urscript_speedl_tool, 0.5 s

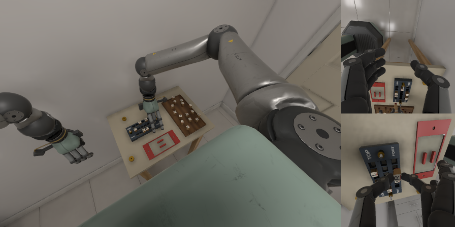R -105 610 368, -1 97 -24, 52 -20 -83, 10, tips 0 -16 144, 23 83 143, 0 12 146, -23 77 145. L -387 553 180, 0 100 0, -52 0 86, 52, tips 0 35 145, 23 -34 147, 0 -34 147, -23 -34 147. Base. Head -31 56. Camera 1501, 0 83 56, 100 0 0

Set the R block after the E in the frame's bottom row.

speedl(in_tool([-0.014, -0.010, 0.050, -0.02, -0.01, -0.02]), a=5) # right
rq_move(255) # right
set_thumb([0.000, 0.000, 0.000]) # right
set_index([0.000, -0.016, 0.008]) # right
set_middle([0.000, 0.000, 0.000]) # right
set_ring([0.000, 0.000, 0.000]) # right
speedl(in_tool([0.000, 0.000, 0.000, 0.00, 0.00, 0.00]), a=5) # left
rq_move(151) # left
set_thumb([0.000, 0.000, 0.000]) # left
set_index([0.000, 0.000, 0.000]) # left
set_middle([0.000, 0.000, 0.000]) # left
set_ring([0.000, 0.000, 0.000]) # left
set_base([0.000, 0.000, 0.000])
set_head([0.00, 0.00])
